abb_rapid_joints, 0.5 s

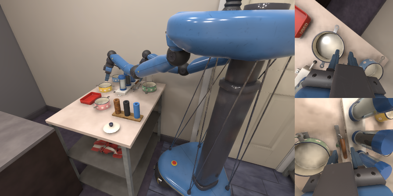R joints -43 56 55 8 -91 -96, 572 288 869, 14 33 -94, 60 72 34, 42. L joints 24 56 53 -13 -93 49, 692 544 864, 15 31 -94, 96 -26 6, 30. Torso joints 512. Base. Camera -513 593 1333, 81 -29 -51, -34 -94 -1
T_ROB_R: MoveAbsJ [-43.1,55.7,54.6,8.2,-91.2,-96.5], vmax, fine, tool0;
T_ROB_R: g_MoveTo 41.8;
T_ROB_L: MoveAbsJ [24.0,56.2,52.8,-13.1,-93.4,49.0], vmax, fine, tool0;
T_ROB_L: g_MoveTo 29.7;
Set_torso [512.4];
Set_base [0.0,0.0,0.0];

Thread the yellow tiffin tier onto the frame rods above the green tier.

T_ROB_R: MoveAbsJ [-43.7,57.3,44.9,8.0,-82.9,-97.1], vmax, fine, tool0;
T_ROB_L: MoveAbsJ [24.0,56.2,52.8,-13.1,-93.3,49.0], vmax, fine, tool0;
